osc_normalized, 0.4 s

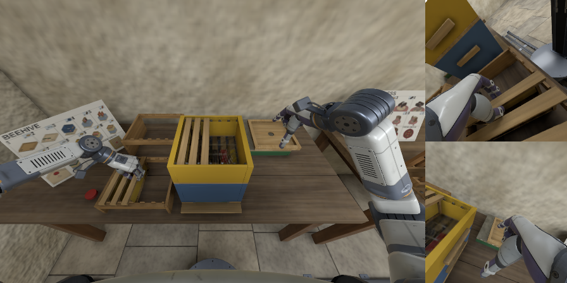R 498 -227 358, 16 25 -95, 99 -6 15, 71, tips 15 -12 123, 15 103 124, 6 43 74, -10 40 66, -22 39 60. L 468 359 97, 0 0 -100, -1 100 0, 21, tips 15 -28 125, 24 -64 126, 6 -64 126, -10 -40 66, -22 -39 59. Base. Head 0 46. Camera 130 0 684, 70 0 -72, 0 -100 0

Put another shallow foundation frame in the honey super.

[0.000, 0.000, 0.000, 0.000, 0.000, 0.000, -0.47, 0.000, 0.000, 0.000, 0.000, 0.000, 0.000, 0.000, 0.000, 0.000, 0.000, 0.000, 0.000, 0.000, 0.000, 0.000, 0.000, -0.001, 0.219, 0.000, 0.000, 0.000, 0.91, 0.008, -0.069, -0.023, -0.004, 0.038, -0.009, 0.001, 0.038, -0.011, 0.000, 0.000, -0.026, 0.003, -0.005, -0.016, 0.000, 0.000, 0.000, 0.000, 0.000]
